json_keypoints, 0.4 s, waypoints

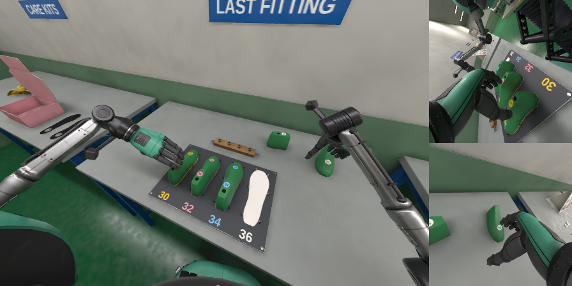R 540 -296 953, 12 7 -99, 46 -89 -1, 88, tips 15 -5 125, 21 98 126, 4 99 125, -13 99 122, -27 96 107. L 390 234 970, 27 -34 -90, 40 89 -22, 70, tips 15 -4 125, 21 -89 126, 4 -89 125, -13 -90 122, -27 -91 108. Base. Camera 115 17 1355, 70 15 -69, 19 -98 -1
{"right": {"points": [525.7, -305.0, 1071.5, 515.6, -248.3, 953.1, 565.4, -344.4, 952.4], "thumb": [15.0, -4.9, 124.5], "index": [20.8, 98.2, 125.8], "middle": [3.8, 98.7, 125.2], "ring": [-12.5, 99.0, 121.8], "little": [-26.9, 95.6, 106.6]}, "left": {"points": [356.8, 275.6, 1078.2, 407.8, 274.4, 960.6, 371.4, 194.1, 980.3], "thumb": [15.3, -3.8, 124.7], "index": [21.3, -89.1, 125.6], "middle": [4.0, -89.1, 125.3], "ring": [-12.5, -89.6, 121.9], "little": [-27.5, -91.4, 108.4]}, "base": [0.0, 0.0, 0.000]}

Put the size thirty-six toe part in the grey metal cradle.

{"right": {"points": [557.2, -344.7, 1064.2, 582.7, -292.3, 946.2, 575.9, -400.2, 946.3], "thumb": [15.2, -5.2, 124.5], "index": [20.8, 97.4, 125.8], "middle": [3.8, 98.6, 125.4], "ring": [-12.5, 98.9, 121.9], "little": [-27.7, 99.3, 105.4]}, "left": {"points": [356.8, 275.7, 1077.8, 407.8, 274.4, 960.2, 371.4, 194.0, 980.0], "thumb": [15.3, -3.9, 124.7], "index": [21.3, -89.3, 125.6], "middle": [4.0, -89.3, 125.3], "ring": [-12.5, -89.8, 121.9], "little": [-27.4, -91.4, 108.3]}, "base": [0.0, 0.1, 0.000]}
